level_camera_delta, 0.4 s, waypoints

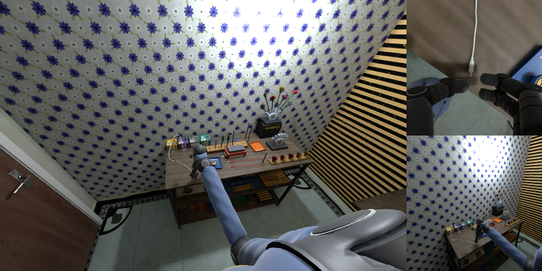R -32 838 612, -2 99 11, 70 -7 71, 17, tips 0 -21 159, 15 19 160, -15 19 160. Base. Head -20 38. Camera 899, 0 62 78, 100 0 0

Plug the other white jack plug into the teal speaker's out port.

R470557524487504498501t500500500i500500500m500500500 B500500500
